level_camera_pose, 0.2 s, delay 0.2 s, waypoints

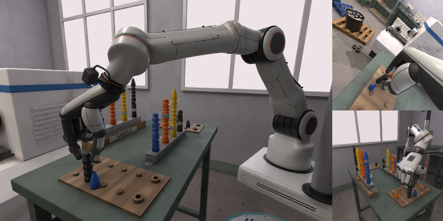R -211 202 400, 0 100 -1, -95 0 31, 16, tips 21 40 177, 21 92 179, 9 62 105, -14 57 94, -30 56 84. Base. Camera 1108, 0 20 98, 100 -1 0
R447551350500600499405500531016t500500500i500500500m500500500r500500500l500500500 B500500500

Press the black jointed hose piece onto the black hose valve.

R447552350502600499405502531005t500507500i502489500 B501501500
